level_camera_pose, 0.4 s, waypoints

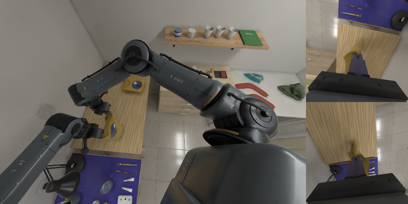R -308 649 229, 0 100 0, 100 0 -9, 3. L -320 648 82, 0 100 0, -100 0 8, 3. Base. Head -56 65. Camera 1102, 0 90 43, 100 0 0
R423662307500600500600500491003 L420662271500600500400500508003 B500500500 E500500

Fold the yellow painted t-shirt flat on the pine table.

R432671306500600500600500491002 L429670270500600500400500508002
